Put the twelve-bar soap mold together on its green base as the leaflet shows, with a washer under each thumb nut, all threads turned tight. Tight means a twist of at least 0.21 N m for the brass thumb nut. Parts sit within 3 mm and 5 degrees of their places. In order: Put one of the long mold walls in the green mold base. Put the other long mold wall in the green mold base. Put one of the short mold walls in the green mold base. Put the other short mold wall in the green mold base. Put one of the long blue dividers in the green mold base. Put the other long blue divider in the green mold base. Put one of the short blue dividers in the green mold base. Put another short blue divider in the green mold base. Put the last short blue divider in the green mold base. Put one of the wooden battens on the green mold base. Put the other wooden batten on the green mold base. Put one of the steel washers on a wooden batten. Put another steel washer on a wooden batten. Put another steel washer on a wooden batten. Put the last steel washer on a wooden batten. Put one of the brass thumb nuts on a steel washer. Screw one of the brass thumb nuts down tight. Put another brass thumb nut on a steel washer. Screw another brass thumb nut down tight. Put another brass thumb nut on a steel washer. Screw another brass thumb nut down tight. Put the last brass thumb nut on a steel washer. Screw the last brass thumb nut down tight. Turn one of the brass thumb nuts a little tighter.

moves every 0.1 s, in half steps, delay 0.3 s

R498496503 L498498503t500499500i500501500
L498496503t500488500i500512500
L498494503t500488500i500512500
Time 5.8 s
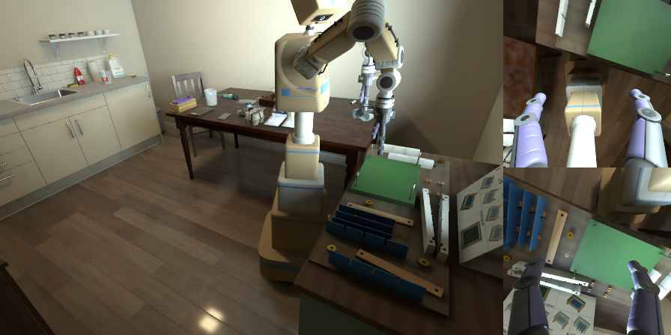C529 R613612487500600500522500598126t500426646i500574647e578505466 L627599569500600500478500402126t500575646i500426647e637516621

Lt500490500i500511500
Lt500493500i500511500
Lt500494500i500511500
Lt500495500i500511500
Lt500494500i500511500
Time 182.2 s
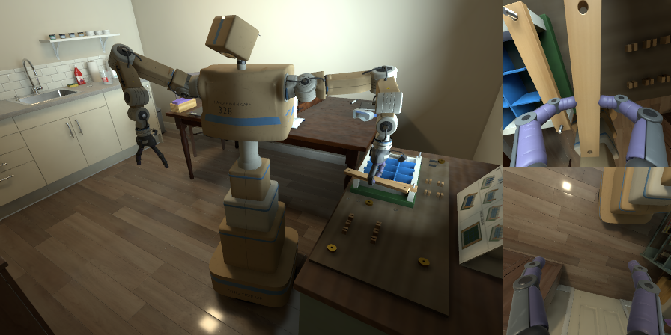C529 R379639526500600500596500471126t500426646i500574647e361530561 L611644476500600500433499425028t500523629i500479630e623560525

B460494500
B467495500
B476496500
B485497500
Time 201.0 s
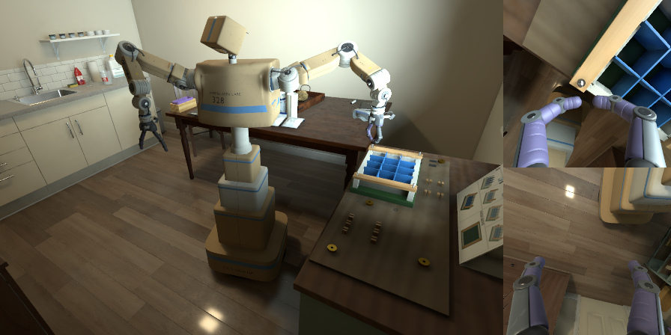C529 R365639564500600500596500471126t500426646i500574647e347530599 L638641554500600500502500400015t500516630i500484631e608544591

L446532444499556502500
L456526455499546502500
L471516471498530499500
L486506488498512499500
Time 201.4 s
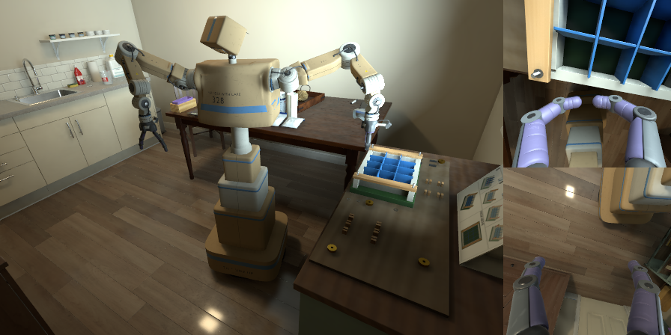C529 R365639563500600500596500471126t500426646i500574647e347530599 L626647540500600501459501409015t500516630i500484631e609546583

hold
hold
L499496504500500500500
B503501500
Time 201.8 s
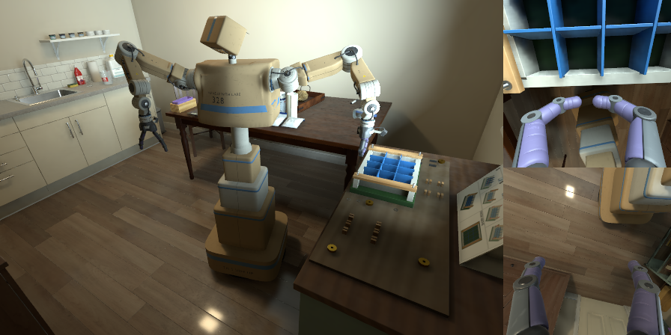C529 R365639563500600500596500471126t500426646i500574647e347530599 L622650536500600500447500415015t500516630i500484631e610548580

B510503500
B521507500
B531510500
B539513500
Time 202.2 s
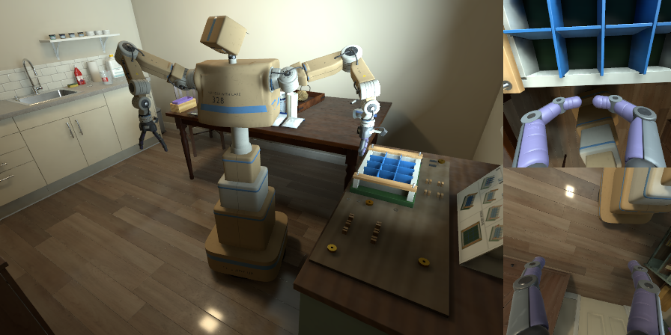C529 R365639562500600500596500471126t500426646i500574647e347530597 L622649535500600500447500415015t500516630i500484631e610548578

B543514500
B543514500
B540513500
B535511500
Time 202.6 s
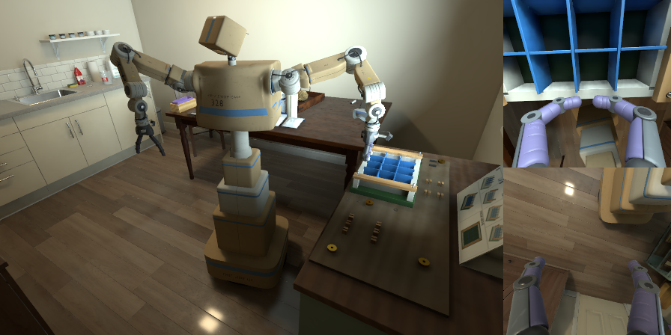C529 R365639545500600500596500471126t500426646i500574647e348530581 L623649518500600500447500415015t500516630i500484631e610548562

B527508500
B515505500
hold
hold
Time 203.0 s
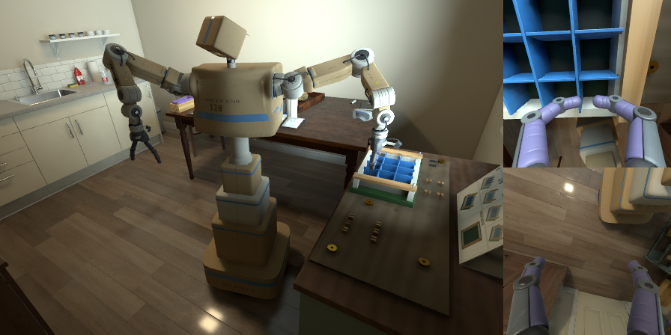C529 R365639530500600500596500471126t500426646i500574647e348530566 L623650502500600500447501415015t500516630i500484631e610548547

hold
hold
hold
L498498499
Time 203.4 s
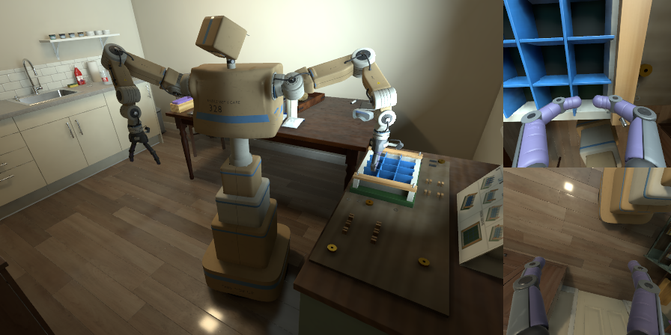C529 R366639529500600500596500471126t500426646i500574647e348530564 L623649502500600500447500415015t500516630i500484631e611548545

hold
hold
L483496486500516500500
L468498466500534500500
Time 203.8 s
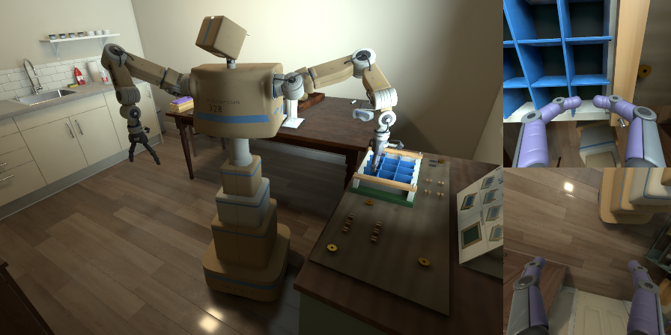C529 R366639529500600500596500471126t500426646i500574647e348530564 L623649501500600500447500415015t500516630i500484631e611548545

L451500447500550500500
L442498436500560500500
L440492432500564500500
L442492436500564500500
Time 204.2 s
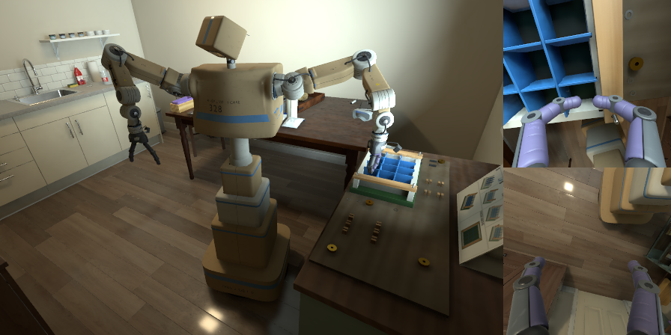C529 R366639529500600500596500471126t500426646i500574647e348530564 L617650495500600500430500429015t500516630i500484631e611550540

L447518442500556500500
L458546455500544500500
L475546473497526501500
L490526493
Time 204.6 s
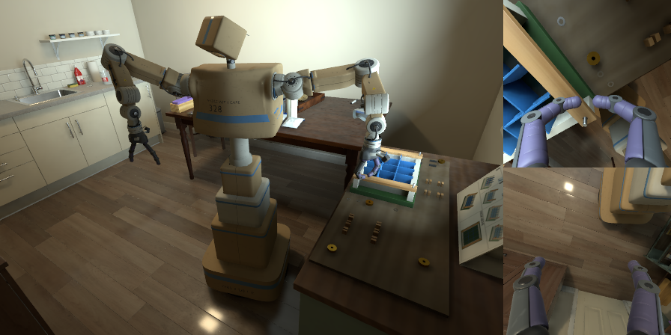C529 R365639529500600500596500471126t500426646i500574647e348530564 L605651481500600501406501467015t500516630i500484631e610558528

L498508503
L499500504
hold
hold
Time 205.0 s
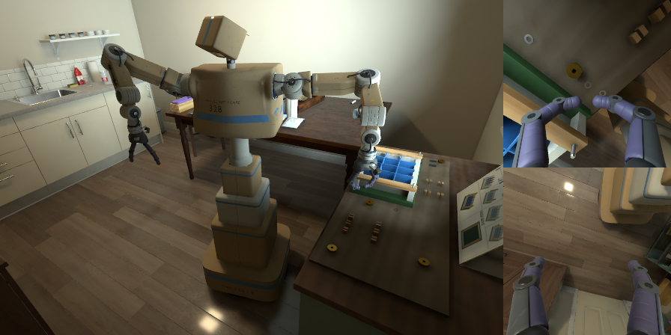C529 R366639529500600500596500471126t500426646i500574647e348530564 L601658477500600500402500478015t500516630i500484631e610563524

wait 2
L497510505
L495524507
L497536505502500501500
L498542503
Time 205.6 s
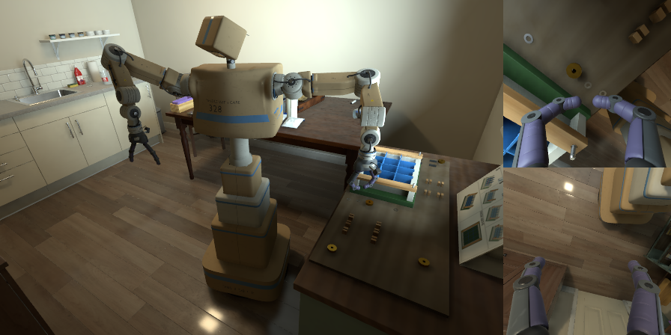C529 R366639529500600500596500471126t500426646i500574647e348530564 L602658477500600499403500478015t500516630i500484631e610563524

L499546502
L499544502
L499532502
L498520503498500499500
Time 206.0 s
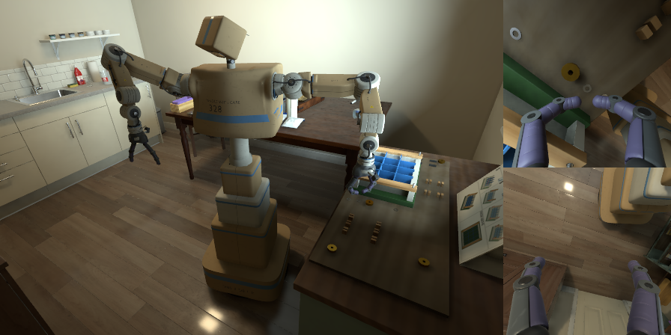C529 R366639529500600500596500471126t500426646i500574647e348530564 L601667478499600501403500478015t500516630i500484631e609568522

hold
L499500502
hold
L499498502
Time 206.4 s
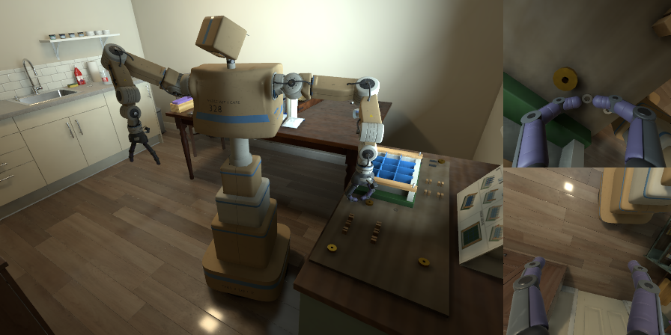C529 R366639529500600500596500471126t500426646i500574647e348530564 L601674478500600500403500477015t500516630i500485631e608571521

Lt500494500i500505500
hold
Li500505500
Lt500500499i500502499
Lt500499498i500505497
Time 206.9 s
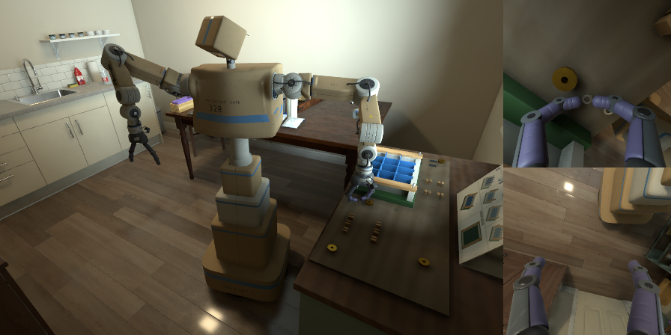C529 R366639529500600500596500471126t500426646i500574647e348530564 L601674478500600500403500477010t500513630i500487630e608571520

Lt500498498
hold
L499490502i500505498
L499482502
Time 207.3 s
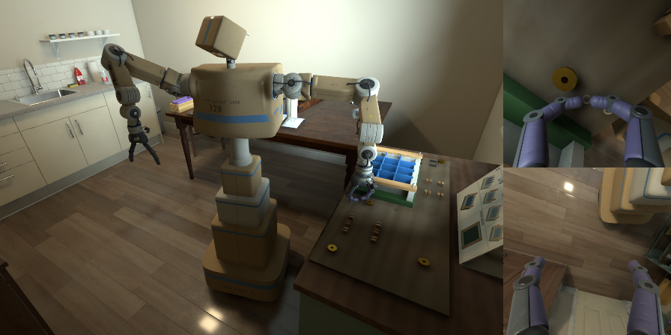C529 R366639529500600500596500471126t500426646i500574647e348530564 L601674478500600500403500477009t500513630i500487630e608571520

L499478502
L501476503
L501478503
L498480503
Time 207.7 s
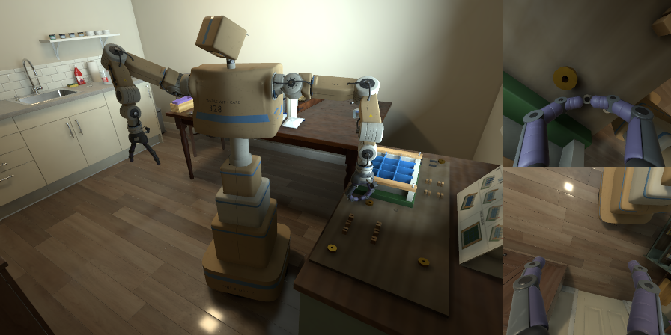C529 R366639529500600500596500471126t500426646i500574647e348530564 L601672478500600500403500478009t500513630i500487630e608569521

L498486503
hold
hold
hold
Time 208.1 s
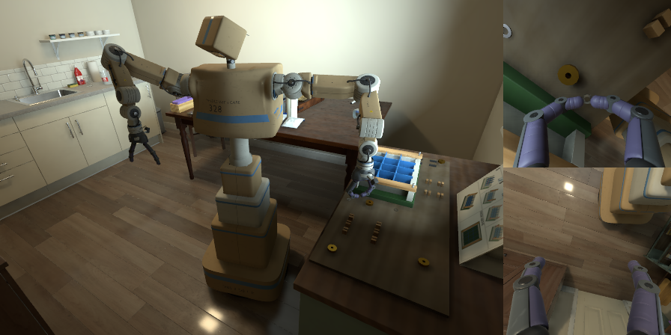C529 R366639529500600500596500471126t500426646i500574647e348530564 L601668478500600500403500478009t500513630i500487630e609567522

hold
L499496502
L500496500
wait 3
L498478503
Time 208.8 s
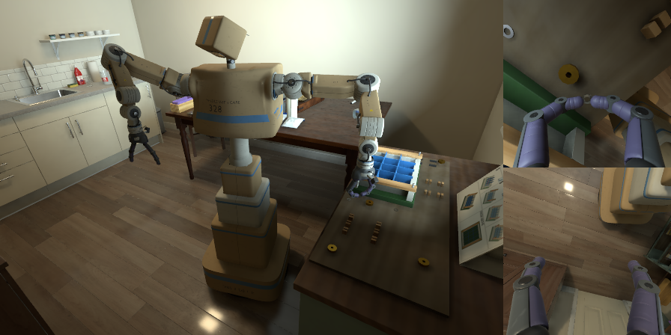C529 R366639529500600500596500471126t500426646i500574647e348530564 L601668477500600500403500478009t500513630i500487630e609568522

L498458503
L499442502
L500434507
L501428523500498500500
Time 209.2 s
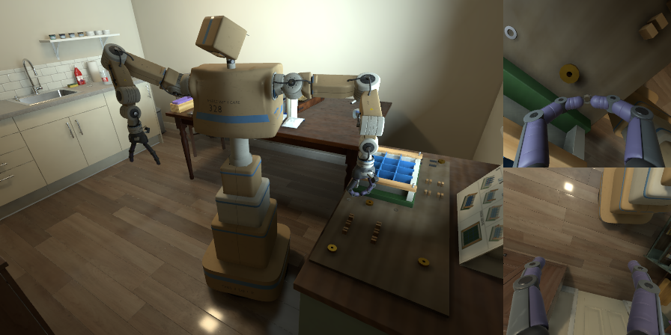C529 R366639529500600500596500471126t500426646i500574647e348530564 L601664477500600500403500478009t500513630i500487630e609565523

L503426541500496500500e505454539
L506430552502494501500e506454552
L506442559502492501500e500446553
L508480566500490500500e495446547
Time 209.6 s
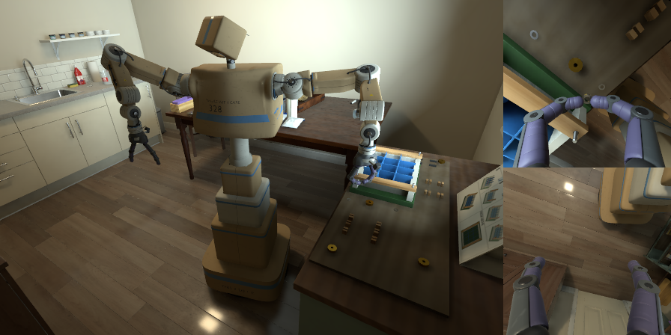C529 R366639529500600500596500471126t500426646i500574647e348530564 L602650481500600499403500476009t500513630i500487630e610557529

L507514565500490500500
L504522544
L500514517
hold
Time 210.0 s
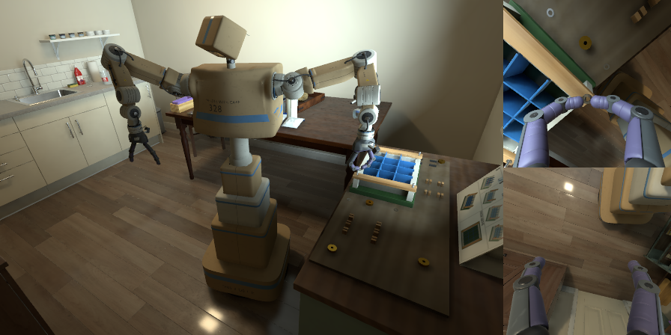C529 R365639529500600500596500471126t500426646i500574647e348530564 L603645494501600500405500470009t500513630i500487630e610546540

hold
hold
L499500502
L499504502
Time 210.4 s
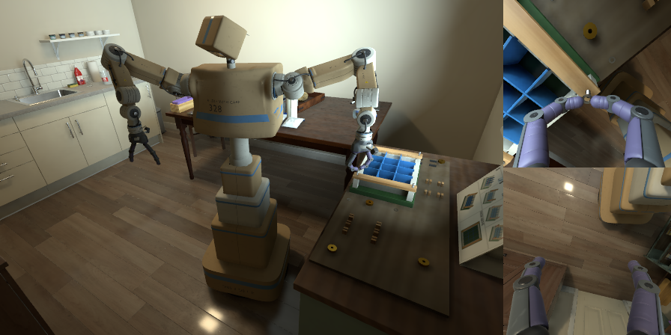C529 R366639529500600500596500471126t500426646i500574647e348530564 L603647496500600500405500469009t500513630i500487630e610546541

hold
hold
hold
L498498503
L498500503
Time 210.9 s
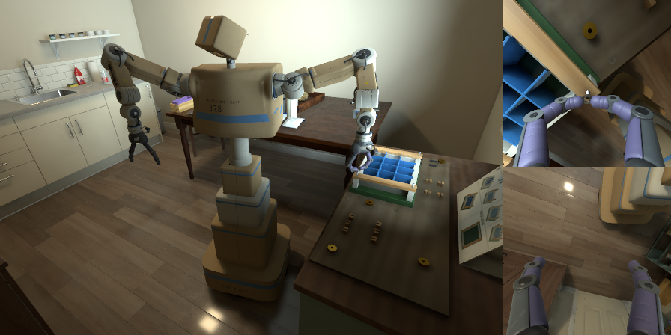C529 R366639529500600500596500471126t500426646i500574647e348530564 L603648496500600500405500469009t500513630i500487630e610547540

L498506503
L501512503
L501516503
L501516503
L501510503
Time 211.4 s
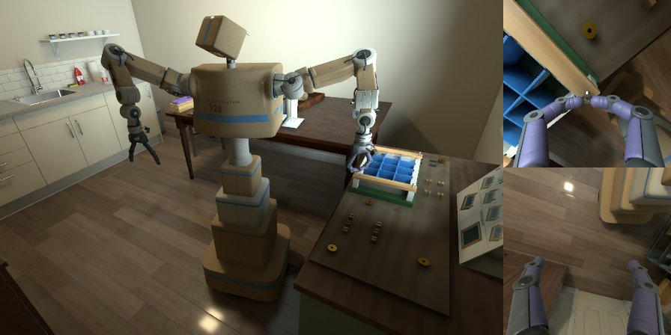C529 R366639529500600500596500471126t500426646i500574647e348530564 L603649496500600500405500469009t500513630i500487630e610547540

hold
L501498503500500500500
hold
Li500503498
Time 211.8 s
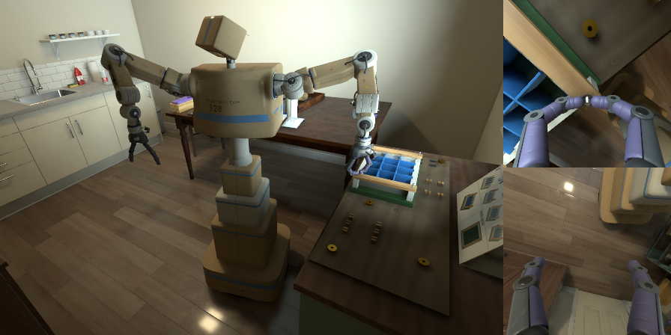C529 R365639529500600500596500471126t500426646i500574647e348530564 L603652496500600500405500469009t500514630i500488630e610549539

Lt500499500i500501500
L499496502t500501500i500499500
Lt500503500i500497500
hold
hold
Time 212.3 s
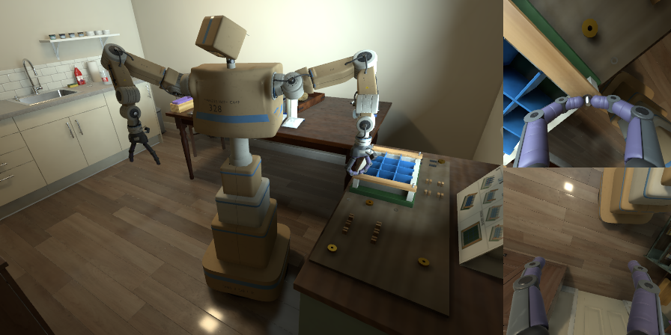C529 R365639529500600500596500471126t500426646i500574647e348530564 L603652496500600500405500469009t500514630i500488630e610549539

hold
Li500499500
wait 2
L499492504t500499500
L499472504
L497452498
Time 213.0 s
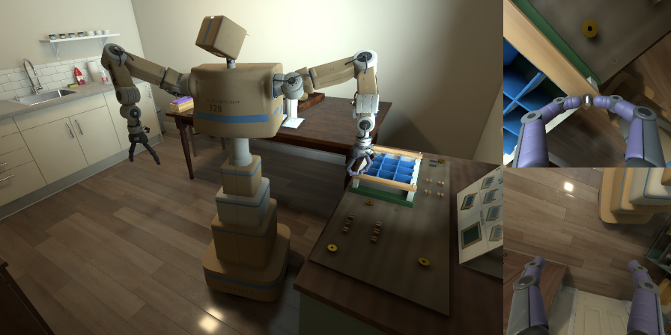C529 R366639529500600500596500471126t500426646i500574647e348530564 L603652496500600500405500469015t500517630i500485630e610549539

L479448474500504500500
L462460452500508500500
L458506447502510501500
L464550454502508501500
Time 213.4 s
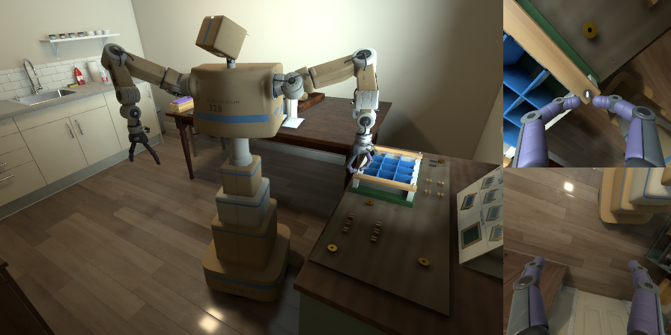C529 R366639529500600500596500471126t500426646i500574647e348530564 L603646495500600500405500470015t500516630i500485630e610546540

L469574460500506500500
L474578468498506499500
L484556482
L493528495
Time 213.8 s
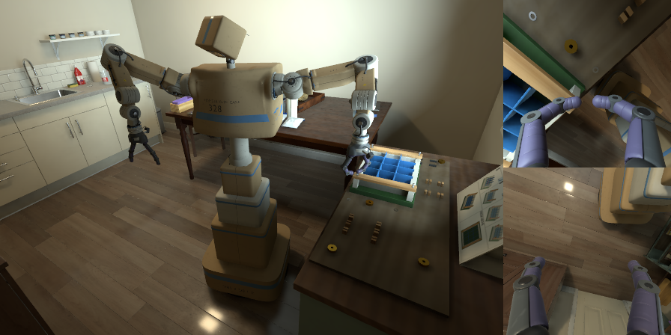C529 R365639529500600500596500471126t500426646i500574647e348530564 L595650485499600501403500476015t500516630i500485630e610557528

L499508502
hold
hold
L498510503
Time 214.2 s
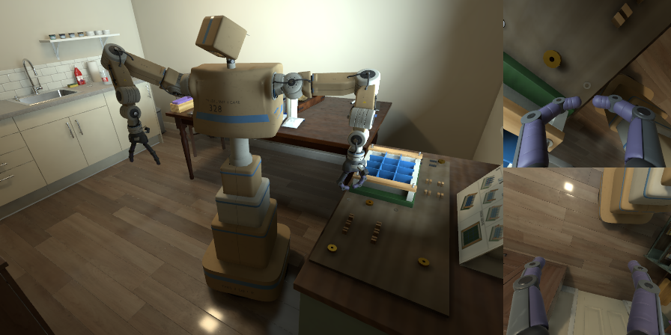C529 R366639529500600500596500471126t500426646i500574647e348530564 L592661481500600501403500478015t500516630i500485630e609564524

L498524503
L499532502
L499532502
L501532503
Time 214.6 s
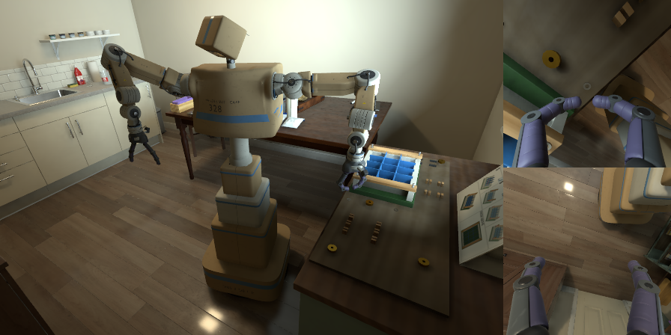C529 R365639529500600500596500471126t500426646i500574647e348530564 L592663481500600500403500478015t500516630i500485630e609565523

L499530504
L501524503
L499518502
L499508502
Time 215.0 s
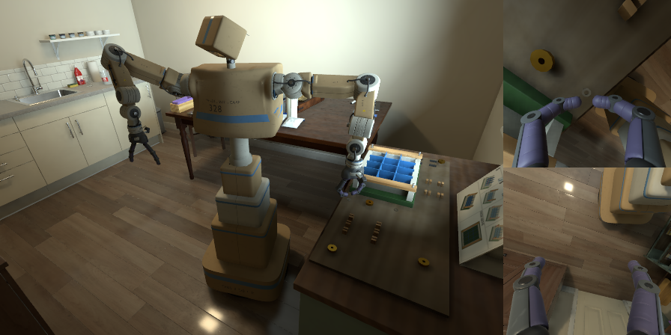C529 R366639529500600500596500471126t500426646i500574647e348530564 L592670481500600500403500478015t500516630i500485630e609569521

hold
hold
Lt500496500i500505500
hold
